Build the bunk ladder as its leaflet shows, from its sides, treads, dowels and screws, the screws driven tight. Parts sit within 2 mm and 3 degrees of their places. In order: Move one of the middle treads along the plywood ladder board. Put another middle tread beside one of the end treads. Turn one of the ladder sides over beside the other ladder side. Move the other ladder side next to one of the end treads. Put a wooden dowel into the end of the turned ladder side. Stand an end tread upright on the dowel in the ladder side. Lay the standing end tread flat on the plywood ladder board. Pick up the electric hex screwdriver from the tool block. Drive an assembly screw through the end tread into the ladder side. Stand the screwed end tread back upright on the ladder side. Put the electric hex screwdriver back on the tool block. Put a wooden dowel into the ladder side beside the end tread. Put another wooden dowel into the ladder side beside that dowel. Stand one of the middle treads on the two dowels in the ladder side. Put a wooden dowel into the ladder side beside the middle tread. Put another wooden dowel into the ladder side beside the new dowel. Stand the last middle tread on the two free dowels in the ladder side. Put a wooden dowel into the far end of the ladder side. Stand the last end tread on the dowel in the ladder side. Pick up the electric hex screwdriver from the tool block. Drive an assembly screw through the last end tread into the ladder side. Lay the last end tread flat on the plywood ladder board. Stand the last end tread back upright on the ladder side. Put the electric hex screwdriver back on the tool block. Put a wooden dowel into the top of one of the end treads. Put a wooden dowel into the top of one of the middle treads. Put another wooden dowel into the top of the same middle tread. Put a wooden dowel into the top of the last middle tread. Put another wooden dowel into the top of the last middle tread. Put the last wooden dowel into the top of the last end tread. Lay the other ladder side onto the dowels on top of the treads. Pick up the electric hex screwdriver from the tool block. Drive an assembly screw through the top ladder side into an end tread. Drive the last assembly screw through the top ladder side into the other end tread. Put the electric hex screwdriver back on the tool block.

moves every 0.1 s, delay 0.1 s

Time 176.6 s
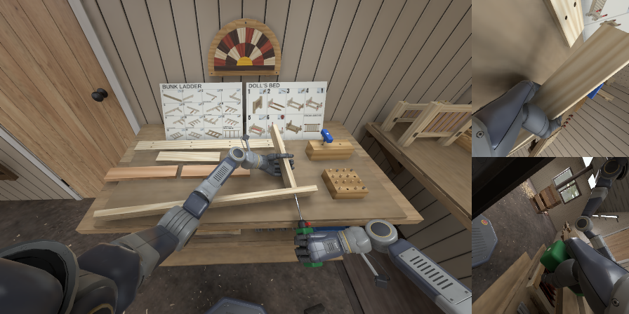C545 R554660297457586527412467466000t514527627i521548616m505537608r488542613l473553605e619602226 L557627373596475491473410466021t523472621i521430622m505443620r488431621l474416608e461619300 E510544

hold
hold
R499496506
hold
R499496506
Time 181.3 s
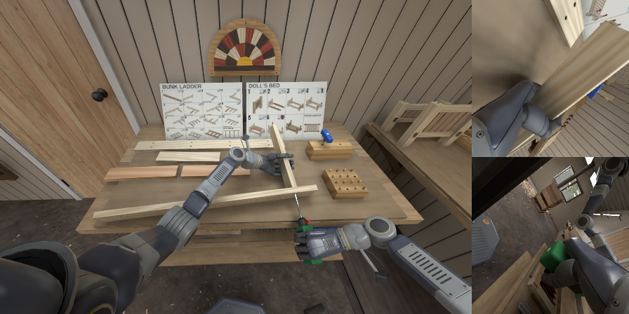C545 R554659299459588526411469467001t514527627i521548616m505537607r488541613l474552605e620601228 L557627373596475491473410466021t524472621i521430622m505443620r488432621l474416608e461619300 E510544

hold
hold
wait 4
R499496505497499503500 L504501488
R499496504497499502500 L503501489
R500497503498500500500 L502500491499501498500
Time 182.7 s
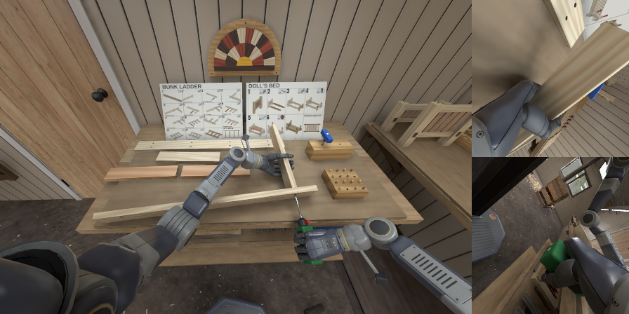C545 R556660298470591529407479468000t514527627i521548616m505537608r488542613l473553605e622598227 L557627373597476491475409466021t523472621i520430622m505443620r488431621l473416608e461619300 E510544

R502501490 L497497499
R502502485500501499500
R502503482 L497497500500500499500
R501503482 L498497499
R500502486
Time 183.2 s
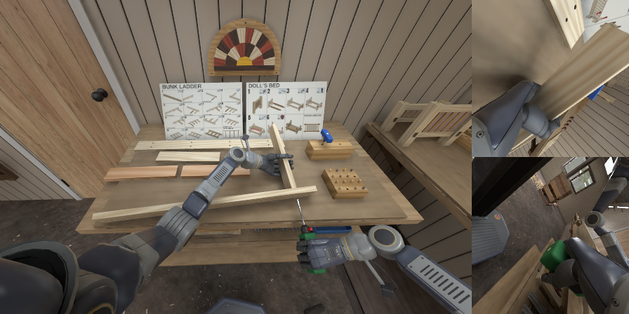C545 R557662291471591529407480469000t514527627i521548616m505537608r488542613l473552605e622596221 L557627374597477492475409465021t522472621i520430622m505442620r488431621l473415608e460620300 E510544

R500501492
hold
R499499499 Lt503456477r500502500l500508501
hold
hold
Lr499500500l500508501
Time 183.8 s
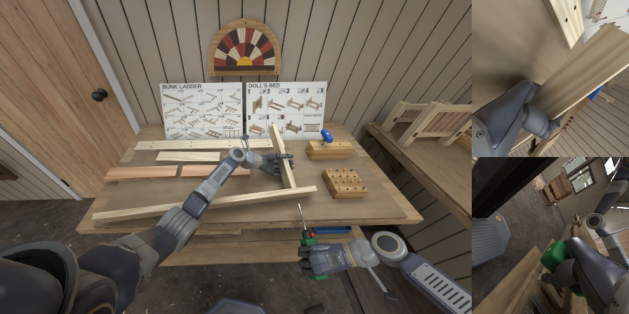C545 R557663290471591529407480469000t514527627i521548616m505537608r488542613l473552605e622597219 L557627374597476492475410465021t522472621i520430622m505442620r488431621l473416608e460620299 E510544

R500497498
R504492497501502501500 L499496497502501499500
R508484496502506502500 L499492494505501500500
R515473495502510504500e498489472 L501488490509502500500r501502500e494502498
R522463496503513507500e495487467 L502485486512503500500
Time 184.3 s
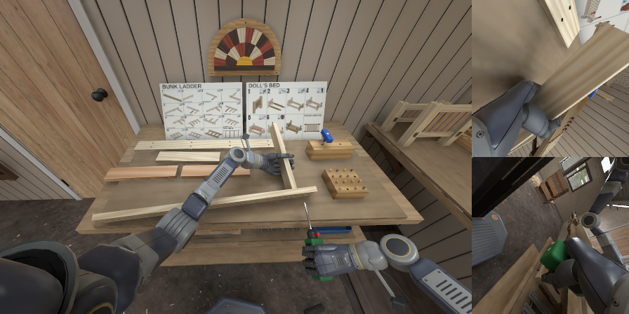C545 R561656289470590533405477477000t514527627i521548616m505537608r488542613l473552605e621594211 L557625372597478490476412458021t522472621i520430622m505442620r487431621l473416608e459621298 E510544

R524458503502514509500e494491471 L503484483515503501500
R522457510501515510500e494495481 L504484482516503501500r500499500
R519459517500514512500e497498492 L504486481516504501500
R516461522500513513500e500501502 L504485480516504500500
R513464525499512514500e502504508 L504487478517505500500t503456477r500504499l499508501
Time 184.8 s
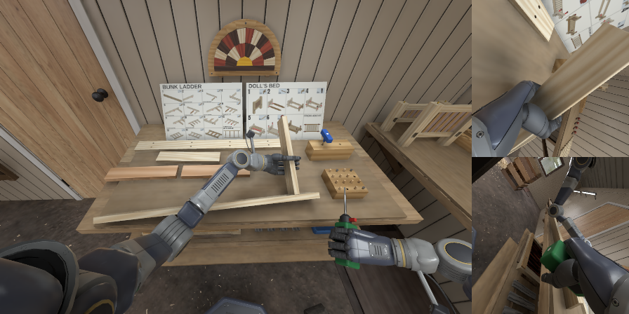C544 R573634296462582543409458501000t514527627i521548616m505537608r488542613l473552605e619591202 L560618362597486481477428435021t523472621i520430622m505442620r488430621l473416608e456625294 E510544

R510467527498511514500e503505512 L503488477517505500500r500506499
R507469527498511515500e503505515 L502489476516504500500r500504499
R505470528497511515500 L502491476516504500500r500497501l500508501
R504472528497510515500e498516516 L502491476517503500500r500495501
R503475528497510515500e493526516 L501492477517503500500
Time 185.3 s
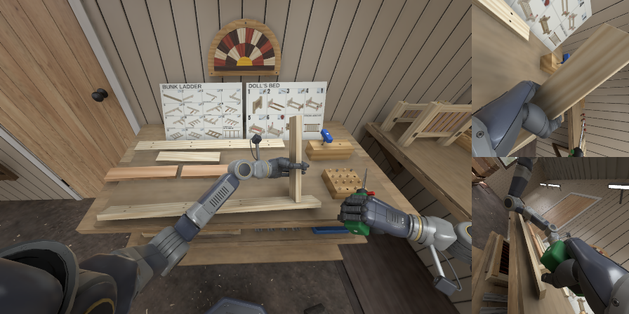C544 R577618312449572547427435521000t514527627i521548616m505537608r488542613l473552605e619596209 L562613350596496474475452416021t524472621i520430622m505443620r488430621l473417608e454630287 E510544

R501477527497510515500e490529516 L500494476516503500500r500504499
R500478526496510515500e488527516 L499495477516502500500r500508498
R499479525496510515500e487526516 L499496478515502500500
R498480525496510515500e489521515 L500497480514502500500r500495501
R498482525496510514500e488520515 L500498483512502500500r500492502
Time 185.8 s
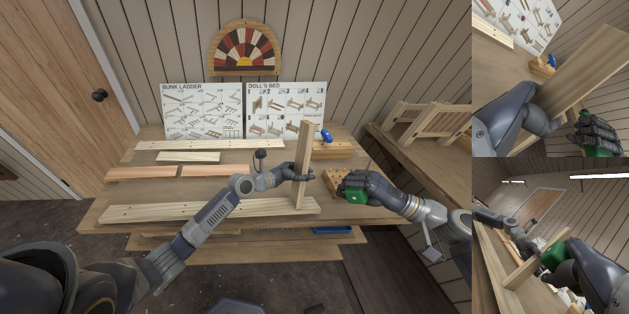C544 R577605328438558553458419540000t514527627i521548616m505537608r488542613l473552605e613610218 L562612338596505474475480405021t524472621i520430622m505443620r488431621l473418608e452634278 E510544

R498483524496510514500 L499499485511502500500
R498484523496511515500 L499499485510502500500r500506499l501507501
R498484523497511515500 L499500486510501500500
R498485523497510514500 L499500486509501501500r500509498
R498487522496510514500 L499500487508501501500r500495501
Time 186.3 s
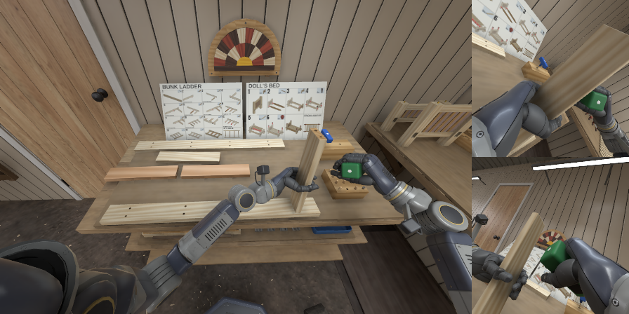C544 R577598341434545560487415550000t514527627i521548616m505537608r488542613l473552605e609616225 L562613331596510475475496403021t524472621i520430622m505443620r488434621l473418608e451637271 E510544

R498488522496510514500e492510512 L499500491506501500500
R499488522496510515500 L499499494504501500500
R500488523496510515500 Lr500503499
R501489523496510514500 L499498498501501500500r500509498
R502490523496511514500
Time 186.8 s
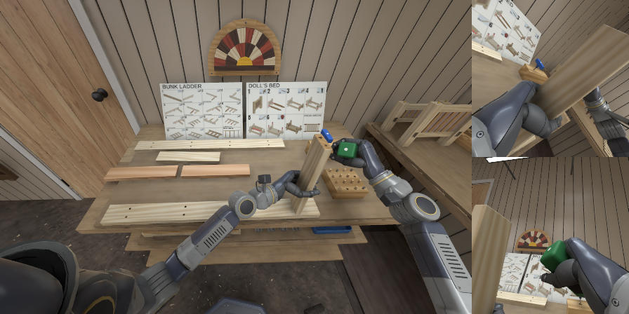C545 R577591354434531569521420557000t514527627i521548616m505537608r488542613l473552605e606619231 L563613329596512475475503403021t524472621i520430622m505443620r488432621l473418608e450637269 E510544

R503491523496511514500 Lr500497501
R505491524496510514500 Lr500492502
R507491525496510514500
R509492526496511514500 Lr500500499l501506501
R511493527496511514500 Lr500509498
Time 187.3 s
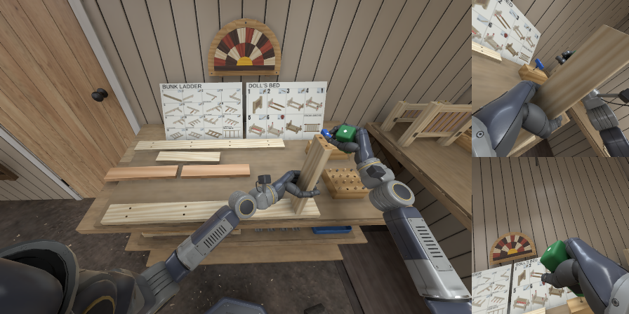C545 R581587369441519579553436555000t514527627i521548616m505537608r488542613l473552605e606618241 L563613329596512475475503403021t524472621i520430622m505443620r488427622l473418608e450637269 E510544

R515493528496511514500
R518493530496511514500 Lr500504499
R522493533497511514500e502486531 Lr500494501
R526493535497511514500e500485533
R530493536497510514500e497484535
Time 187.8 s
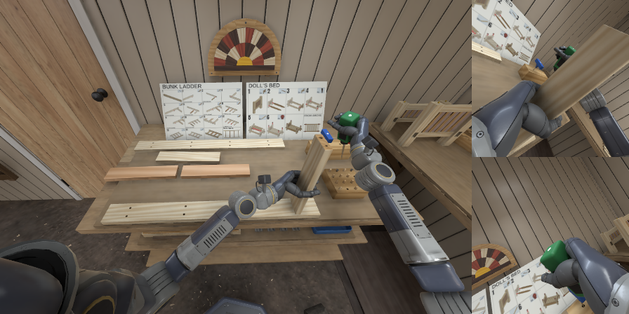C545 R593584387454510588578458546000t514527627i521548616m505537608r488542613l473552605e607612256 L563613329596512475475503403021t524472621i520430622m505443620r488429621l473417608e450637269 E510544

R532494536498510513500e494483535 Lr500506499l501506501
R534495536498509511500e491482536
R536495536498508509500e488481537
R537494535499508509500e484480538 Lr500495501
R534494532499507508500e480479538
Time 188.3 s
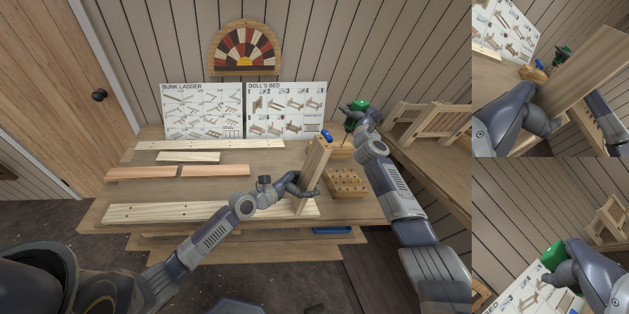C545 R613582407467503594592478533000t514527627i521548616m505537608r488542613l473552605e600604275 L563614328596512475475503403021t524472621i520430622m505443620r488433621l473417609e450637269 E510544

R524496524499505506500
R513497514499503504500 Lr500503499
R505497506499502501500 Lr500508498
L498498498
Lr500498501l502506501
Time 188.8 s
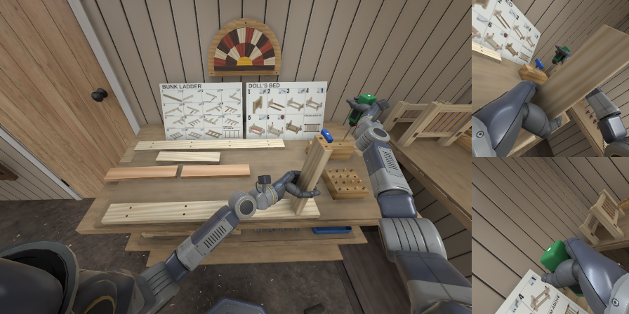C545 R621582415471502596595485529000t514527627i521548616m505537608r488542613l473552605e593600284 L563614328596512475475503403021t524472621i520430622m505443620r488434620l473417609e450637268 E510544

Lr500493502
R498497498499500500500
Lr500499500l501506501
Lr500506498
R498498499 Lr500508498
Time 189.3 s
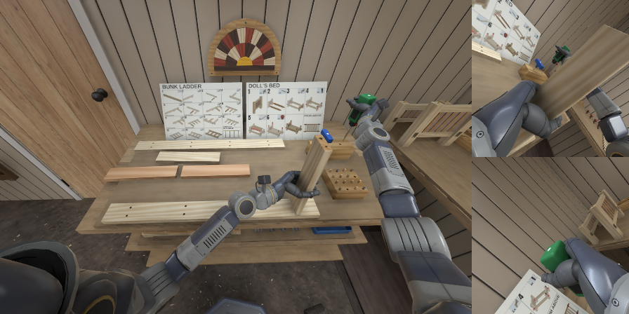C545 R621582415471502596595485529000t514527627i521548616m505537608r488542613l473552605e595599284 L562614328596512475475503403021t524472621i520430622m505443620r488430621l473416609e450637268 E510544

R497502501499500499500 Lr500504499
R495508503499500498500 Lr500495501
R495509502
R496508499
R499504497e480506508 Lr500507499
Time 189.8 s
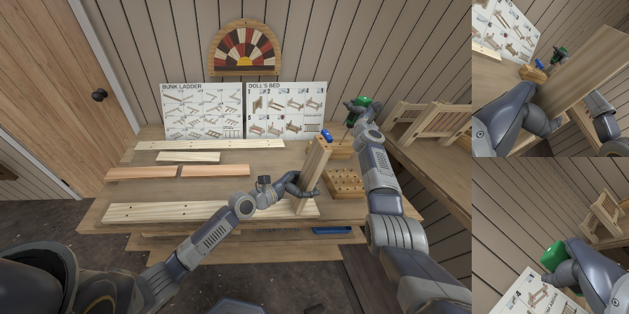C545 R620586417472504596594484529000t514527627i521548616m505537608r488542613l473552605e587602287 L563614328596512475475503403021t524472621i520430622m505443620r488428621l473416609e450637268 E510544

R499505497e476504510
R498507498499500500500e479502509
R498506498e484500507 Lr500494501
Re490500504
hold
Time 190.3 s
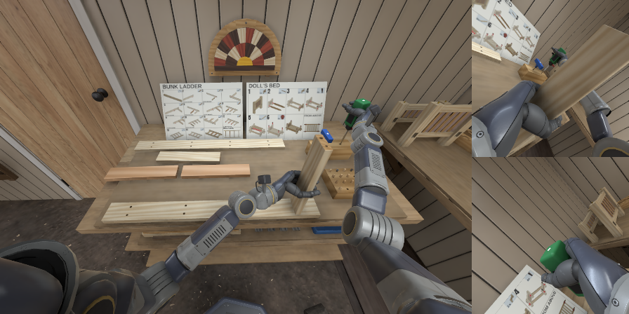C544 R621588417471504596594483529000t514527627i521548616m505537608r488542613l473552605e578603292 L563613329596512475474503403021t524472621i520430622m505443620r488429622l473416609e451637269 E510544

Lt501455477m500502500r500504499
Lr500509498
hold
R498495496 Lt501455476m500503499r500496501
Lr500493502l502506501
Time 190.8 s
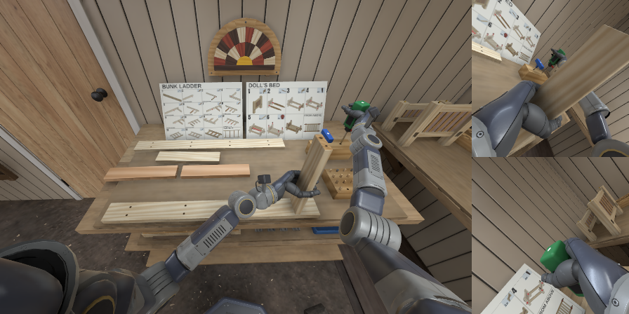C545 R621590417472504596594484529000t514527627i521548616m505537608r488542613l473552605e577604290 L563613328596512475474503403021t524472621i520430622m505442621r488433621l473416609e450637268 E510544

hold
Lr500502499l502506501
Lr500507498l501506501
hold
R499499498 Lr500501500
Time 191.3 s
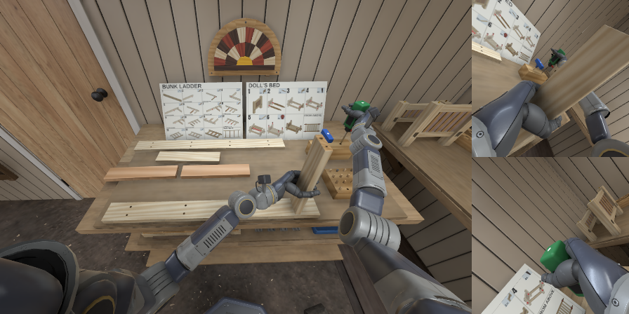C545 R620590417472504596594484529000t514527627i521548616m505537608r488542613l473552605e577604290 L563613328596512475474503403021t523472621i520430622m505442621r488433620l473416609e450637268 E510544

R499504498500501500500 Lr500494501l502506501
R499511498500502500500
R499518498499502500500 Lr500499500
R498519498499502500500 Lr500508498l501506501
R498526497499502500500
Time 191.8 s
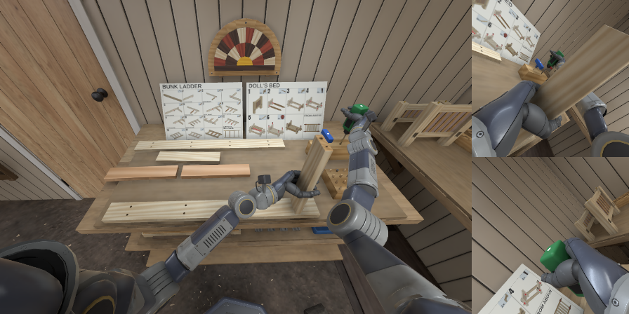C544 R622593418474503597595484526000t515527627i521548616m505537608r488541613l473552605e571601295 L563613329596512475474503403021t523472621i520430622m505442621r488430621l473415609e451637270 E510544

R499529498499502501500 Lr500504499
R501510499 Lr500493502
R499499497
Lr500497501
Lr500508498
